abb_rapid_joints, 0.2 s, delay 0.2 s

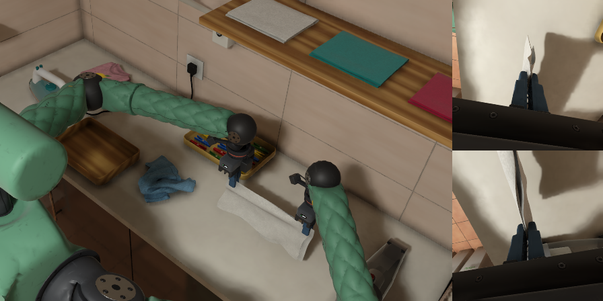R joints 60 59 -55 113 -102 103 -41, 710 -357 192, 0 0 -100, 100 -1 0, 4. L joints 79 20 -80 102 81 -97 -10, 715 -93 193, 0 -1 -100, 100 -1 0, 4. Torso joints 785. Base. Camera -224 -679 1340, 61 41 -68, 62 -78 8
T_ROB_R: MoveAbsJ [59.7,59.0,-54.9,113.0,-101.5,103.2,-41.5], vmax, fine, tool0;
T_ROB_R: g_MoveTo 4.4;
T_ROB_L: MoveAbsJ [79.4,20.1,-80.1,101.8,81.0,-97.4,-10.5], vmax, fine, tool0;
T_ROB_L: g_MoveTo 3.7;
Set_torso [784.8];
Set_base [0.0,0.0,0.0];

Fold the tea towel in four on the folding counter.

T_ROB_R: MoveAbsJ [59.7,59.0,-55.0,113.0,-101.7,103.2,-41.5], vmax, fine, tool0;
T_ROB_R: g_MoveTo 6.5;
T_ROB_L: MoveAbsJ [79.4,20.1,-80.2,101.8,81.0,-97.5,-10.5], vmax, fine, tool0;
T_ROB_L: g_MoveTo 0.0;
